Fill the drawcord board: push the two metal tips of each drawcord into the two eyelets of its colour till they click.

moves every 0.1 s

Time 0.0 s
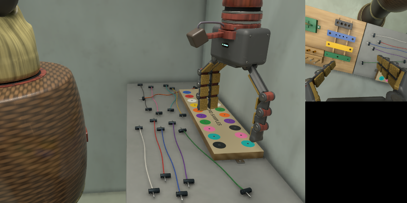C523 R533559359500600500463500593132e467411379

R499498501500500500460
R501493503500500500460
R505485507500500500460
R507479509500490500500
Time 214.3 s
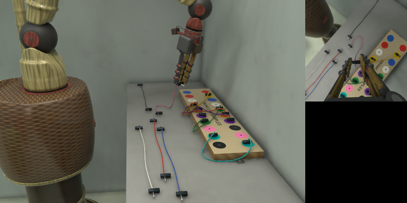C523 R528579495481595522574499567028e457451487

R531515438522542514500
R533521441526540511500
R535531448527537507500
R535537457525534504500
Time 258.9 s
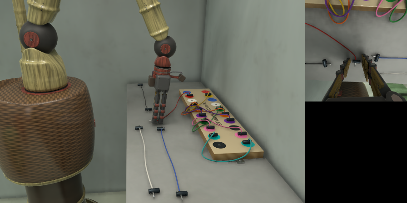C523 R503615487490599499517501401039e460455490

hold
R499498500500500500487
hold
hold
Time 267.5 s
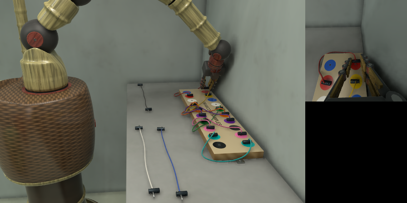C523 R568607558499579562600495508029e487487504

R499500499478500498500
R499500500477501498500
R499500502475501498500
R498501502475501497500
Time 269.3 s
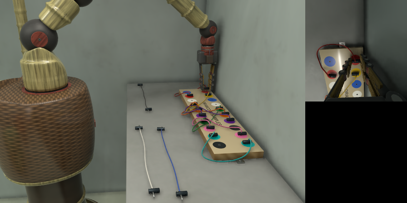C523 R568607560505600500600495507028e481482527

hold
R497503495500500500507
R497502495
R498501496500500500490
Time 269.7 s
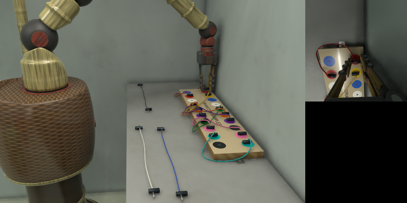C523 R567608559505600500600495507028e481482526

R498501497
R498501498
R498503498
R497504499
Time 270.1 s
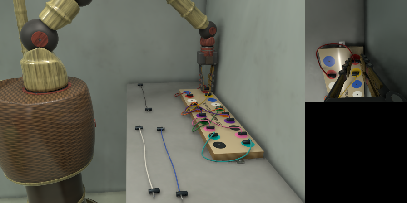C523 R568608559505600500600495507027e481482526

R497505499
hold
hold
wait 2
R498501499501499501510
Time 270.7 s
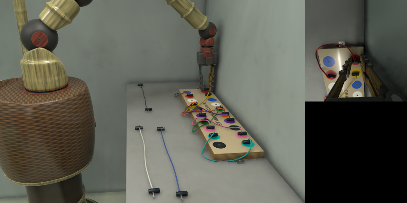C523 R568609559506600500600494507027e481482527

R498500500501499501508
hold
R498498501
R498488503
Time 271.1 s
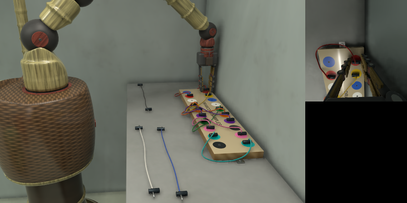C523 R567609559505600500600495508037e481483527

R498479505
R498481504
hold
R499498499
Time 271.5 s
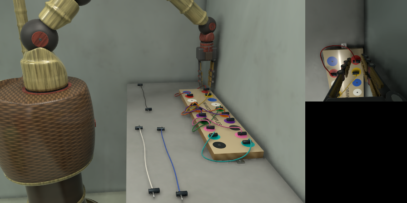C523 R567604561505600501600495508035e480480527

R500499499500500500479
hold
R499498498
hold
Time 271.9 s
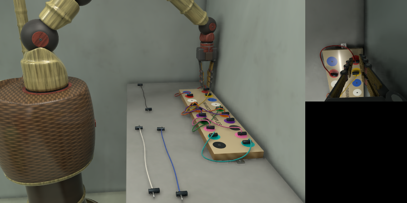C523 R567604561505600500600495508017e480480527

hold
hold
R499499499
R499504499
R498509498
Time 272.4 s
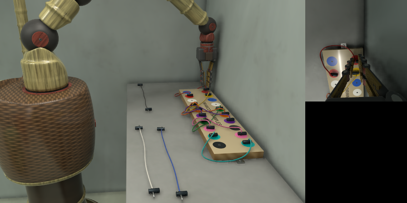C523 R567604561505600500600495508014e480480527

R497511498
R495512497
R494515497
R494517497
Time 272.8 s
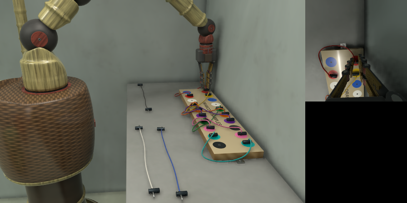C523 R567606561507600501599493508014e480481527

R494517497
hold
hold
hold
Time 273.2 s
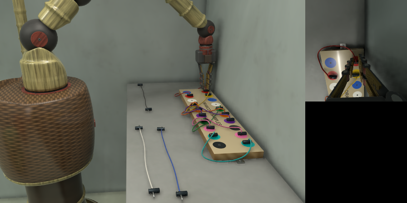C523 R567607561507600500599493508014e480482528

hold
R496505497
R498498498500501502525
R498490498
R495481497
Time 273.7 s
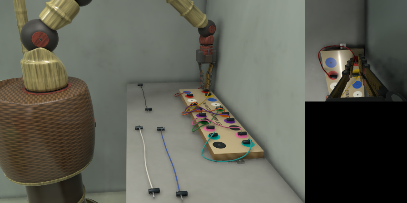C523 R567607561505600500600495507015e480481527

R483469492
R468464486
R452467478500500501500
R443475472
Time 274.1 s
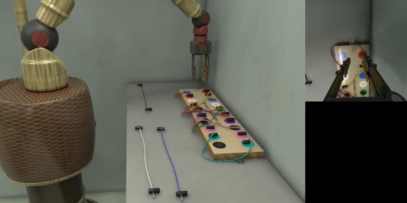C523 R555595557505600500600495507039e470467523

R441484465500500503500
R441490461500500504500
R442495458499500504500
R442498458499500504500
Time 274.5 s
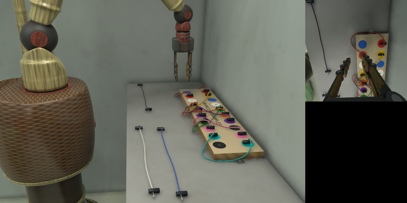C523 R535590544503600501600497507040e455453515

R443501457
R443504456
R445510458
R449517463
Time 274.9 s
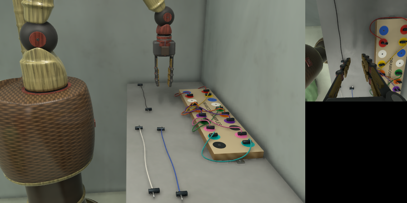C523 R509592526501600500600499507040e441445506

R459523471
R470524480
R481519487
R488512492
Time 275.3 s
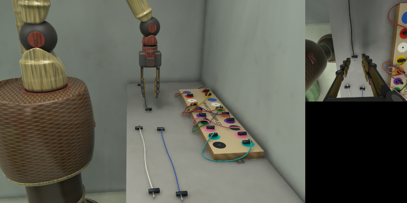C523 R496602517500600500600500507039e439446504

R495504496
hold
hold
R499499499
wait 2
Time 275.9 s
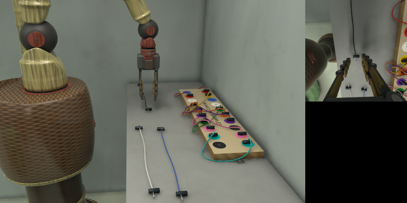C523 R495603516500600500600500507040e440446503

R499499498
hold
hold
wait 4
R499510502500496500500
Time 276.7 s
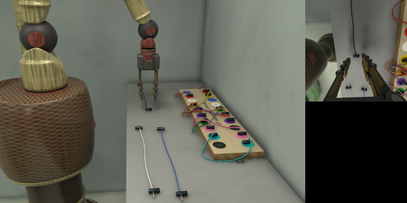C523 R495603516500600500600500507040e440446503

R498521504500493500500
R498526504
R500520502
R499514499
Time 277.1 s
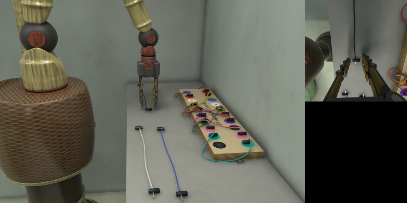C523 R495612518499600499599501513040e447451506

R499510498
hold
hold
R499499500
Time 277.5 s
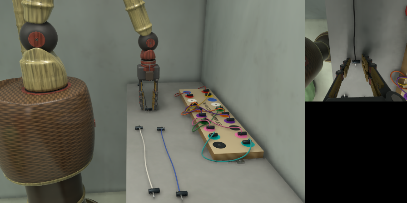C523 R495615517500600500599500513040e449453506

R499499500500500500487
hold
hold
hold
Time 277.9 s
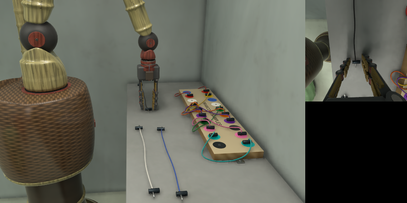C523 R495615518500600500599501513039e449453506

hold
hold
hold
hold
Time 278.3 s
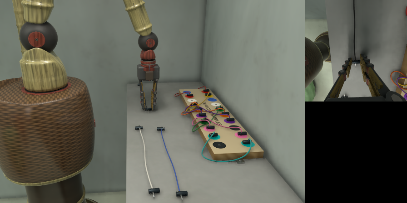C523 R495615518500600500599501513028e449453506

R499498498504500500500
R499498497511500501500
R499498495516500502500
R500498495517500503500
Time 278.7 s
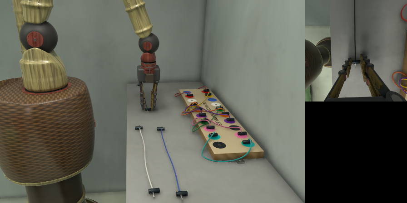C523 R494615517498599515599500513028e449453501

R501495497514500502500
R501490498510500501500
R500482499506500500500
R498475499
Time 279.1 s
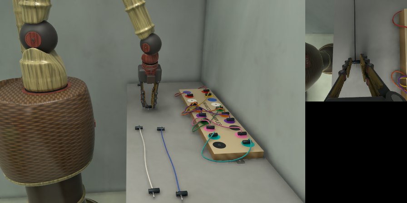C523 R495610516497596527599500514028e447454495

R498476500501500500500
R499486500
hold
hold
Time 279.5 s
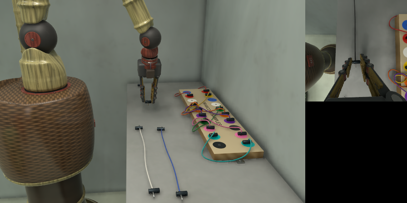C523 R495606516497596527599500514028e443450495

hold
hold
hold
R499498500
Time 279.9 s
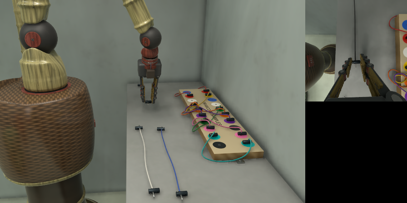C523 R495606516496596527599500514028e443450495

R499497500
hold
R499498500
hold
hold
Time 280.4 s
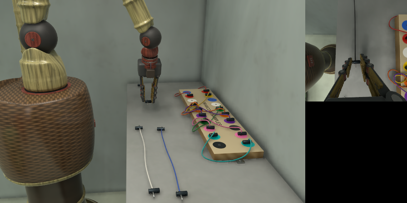C523 R495605516496596527599500514028e442450495

R500497498
R500489493
R501478484
R504464468500504500500
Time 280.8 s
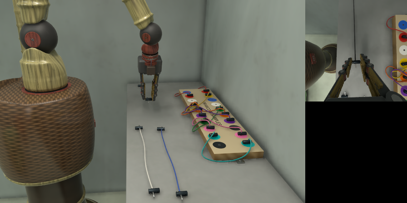C523 R495600512497596527599500513028e440448493

R507458454500508500500
R514464441500511500500
R517477433501513501500
R521489429504515501500
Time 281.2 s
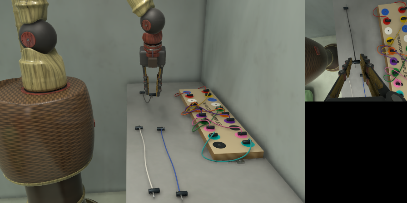C523 R500588488501596529600499497028e433443485

R524495427509515500500
R526499427513515499500
R530501427515514498500
R536504432516511497500
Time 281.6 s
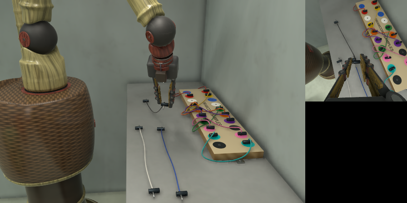C523 R511587459510588546597501478028e441449467

R543506439517507496500
R550509451517504495500
R555511462516502495500
R557514471514501495500
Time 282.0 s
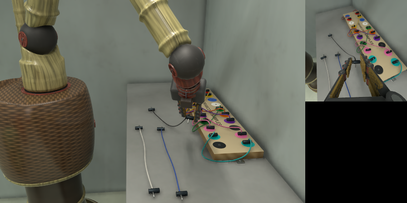C523 R531591439517574565596501474028e456467445

R558516477513500495500
R551520485510500496500
R541523493507501497500
R527520499
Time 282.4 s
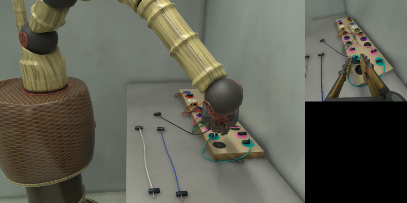C523 R550600432519564574597501474028e469490433

R515514502501501498500
R507506503
hold
hold
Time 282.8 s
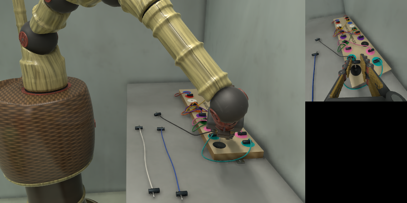C523 R553603433520564574596500474028e472496433

R499499501
hold
hold
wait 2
R499497502
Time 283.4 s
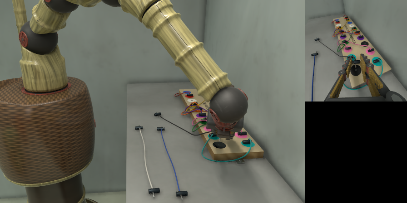C523 R554603433521564574596500473028e472496433

hold
R499498501
hold
hold
hold
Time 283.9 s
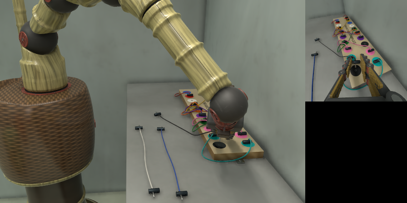C523 R554603433521564574596500473028e472495433

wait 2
R498498498
R497499495
R496501494
R497502496
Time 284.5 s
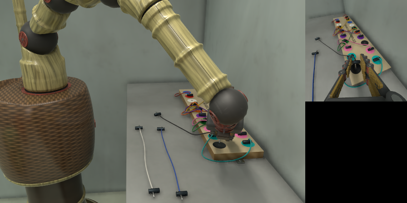C523 R553604431521564574596500473028e472496432

R498503499
R499504501
R499504502
R499502501
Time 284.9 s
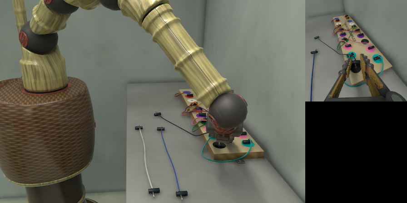C523 R553606431521564574596500473028e472498431

R499500501
hold
hold
R498499499497500501500
R498499498495500502500
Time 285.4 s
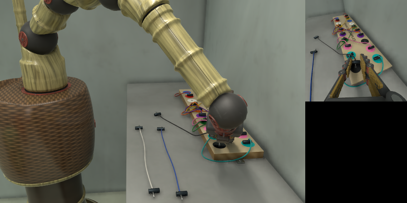C523 R553606431520565573596500473028e473498432

R498499496490500502500
R497500495487500503500
R497499496483500504497
R498499498481500505500
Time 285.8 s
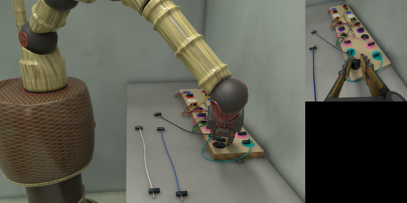C523 R553607430518577562596500473029e472491436

R498499500479500506500
R498499502477500506500
R498500502476500507500
R499500503476500507500
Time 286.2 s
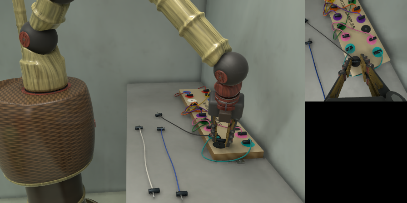C523 R553607430510593536596500473029e472481447

R499501503477500507500
R499502503478500506490
R499502502482500504490
R498503502487500503490
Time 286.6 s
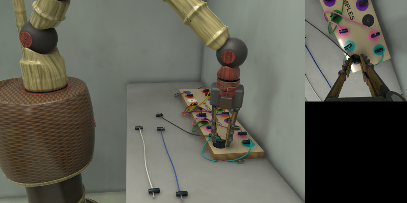C523 R553607431502600507596500473028e474476459

R498504501493500502500
R497504501497500501500
R497505501
R496506502
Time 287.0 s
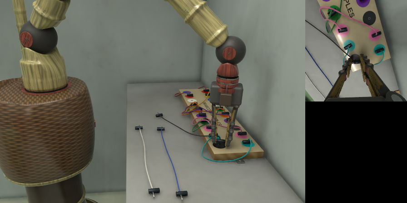C523 R553608431501600500596499473027e474475461

R496506502500500501500
hold
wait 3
R497505502501500500509
R497504503
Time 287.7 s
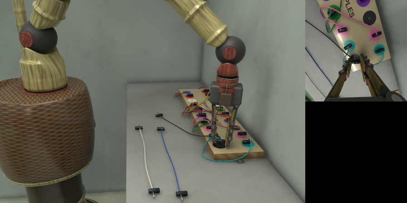C523 R553608431500600499596499473027e475475462

hold
R498504504
R498504505
R498503505
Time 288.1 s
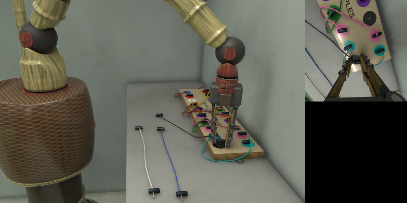C523 R553608431501600499596499473028e475475462

hold
R498501504502500501490
hold
R498501503
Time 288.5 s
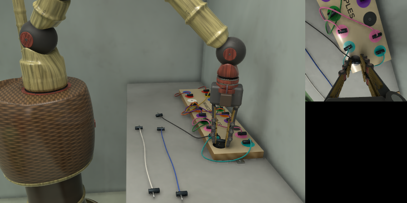C523 R553609432500600499596500473028e475476462

R497502502
R497503502
R496504502501500500500
hold
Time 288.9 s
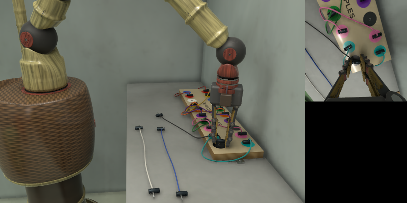C523 R553609432500600499596500473027e475476462

hold
hold
R497501502501500501510
R498499501501500501508
hold
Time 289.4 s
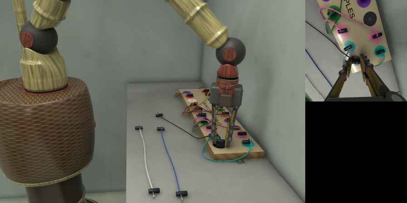C523 R553609432500600499596500473027e475476462

R498497502
R498489503
R498481504
R499482503
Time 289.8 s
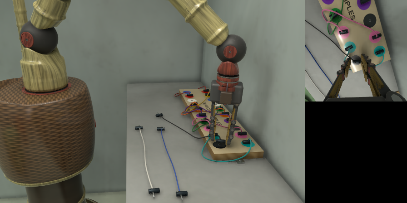C523 R553606433500600500596500473035e474474462

hold
hold
R500499500500500500479
hold
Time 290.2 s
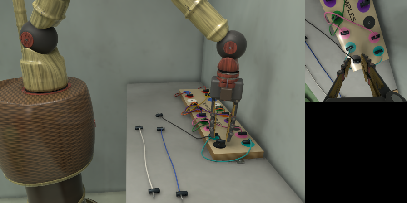C523 R553604433500600500596500473035e473473463

hold
hold
hold
hold
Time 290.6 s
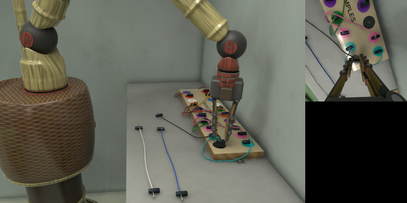C523 R553604433500600500596500473019e473473463

hold
hold
R498499500
R498503501
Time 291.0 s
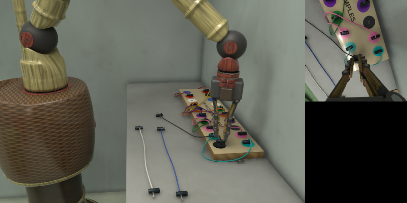C523 R553604433500600500596500473014e473473463

R497509501
R496511502
R495512502
R494515502
